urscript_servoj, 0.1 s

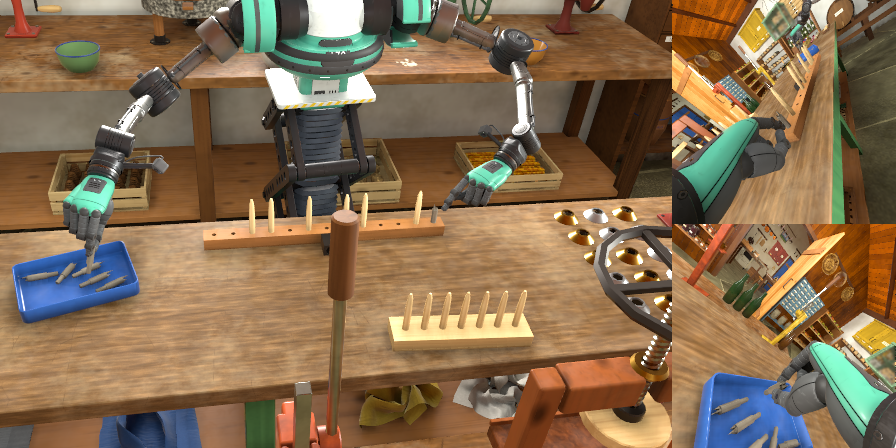R joints 20 55 6 79 34 -42 11, 585 -626 106, 32 -27 -91, 87 -29 39, 2, tips 16 33 124, 16 56 126, 7 44 64, -10 43 57, -22 42 51. L joints 64 64 -74 88 132 -43 -74, 531 210 37, 12 -31 -94, -37 86 -33, 0, tips 32 -78 95, 29 -110 122, 5 -40 64, -10 -38 59, -22 -37 55. Torso joints 237. Base. Camera 1654 -501 913, -76 26 -59, 29 96 6
servoj([0.3567, 0.9621, 0.1042, 1.3735, 0.5973, -0.7351, 0.1893]) # right
rq_move(249) # right
set_thumb([0.016, 0.033, 0.124]) # right
set_index([0.016, 0.056, 0.126]) # right
set_middle([0.007, 0.044, 0.064]) # right
set_ring([-0.010, 0.043, 0.057]) # right
set_little([-0.022, 0.042, 0.051]) # right
servoj([1.1153, 1.1103, -1.2856, 1.5378, 2.3038, -0.7550, -1.2908]) # left
rq_move(255) # left
set_thumb([0.032, -0.078, 0.095]) # left
set_index([0.029, -0.110, 0.122]) # left
set_middle([0.005, -0.040, 0.064]) # left
set_ring([-0.010, -0.038, 0.059]) # left
set_little([-0.022, -0.037, 0.055]) # left
set_torso([0.237])
set_base([0.000, 0.000, 0.0000])

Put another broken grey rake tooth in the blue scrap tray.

servoj([0.3434, 0.9151, 0.0843, 1.3107, 0.5656, -0.6480, 0.1779]) # right
rq_move(255) # right
set_thumb([0.016, 0.041, 0.122]) # right
set_index([0.017, 0.047, 0.123]) # right
set_middle([0.006, 0.044, 0.063]) # right
set_ring([-0.011, 0.043, 0.057]) # right
servoj([1.1148, 1.1103, -1.2853, 1.5369, 2.3047, -0.7557, -1.2920]) # left
set_thumb([0.032, -0.078, 0.094]) # left
set_base([0.000, 0.000, 0.0003])
